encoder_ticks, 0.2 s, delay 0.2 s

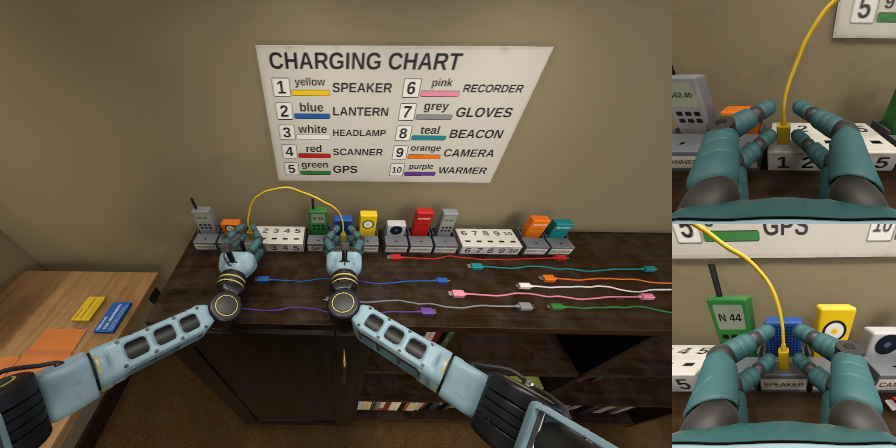R joints 30 8 -61 73 116 53 7, 636 -18 71, 100 -1 -1, -1 -100 0, 18, tips 18 -17 131, 19 17 131, -19 18 131, -19 -18 131. L joints 34 44 -69 87 116 47 33, 642 236 69, 100 -2 5, -2 -100 0, 16, tips 19 16 131, 19 -16 131, -19 -16 131, -19 16 131. Torso joints 872. Base. Head 0 43. Camera 137 2 577, 73 0 -68, 0 -100 0
2391,2133,1357,2883,3364,2655,2129,18,18,-17,131,19,17,131,-19,18,131,-19,-18,131,2437,2552,1267,3034,3368,2582,2425,16,19,16,131,19,-16,131,-19,-16,131,-19,16,131,872,0,0,2048,2049,2537

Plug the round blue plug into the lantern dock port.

2303,2285,1328,3120,3363,2648,2061,18,18,-17,131,19,18,131,-19,17,131,-19,-17,131,2390,2684,1238,3217,3376,2599,2386,16,19,16,131,19,-16,131,-19,-16,131,-19,15,131,872,0,0,2048,2050,2537
